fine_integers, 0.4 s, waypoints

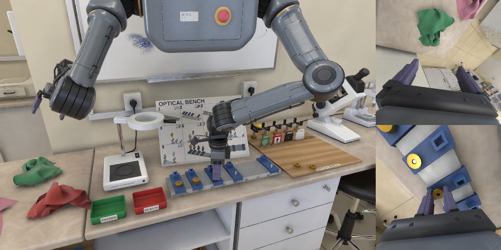R -61 -63 51, 0 0 -100, 97 -23 0, 25. L 190 592 257, 0 57 -82, -48 72 50, 94. Base. Camera -766 142 562, 91 -13 -39, -14 -99 -2
-6074,-6320,5099,-24626,-19474,21,2547,19035,59225,25702,-7048,27791,8669,9400,0,0,0

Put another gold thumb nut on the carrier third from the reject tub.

-5960,-6307,5007,-25777,-17930,15,4047,19083,59185,25679,-7049,27793,8664,9400,-9,7,0
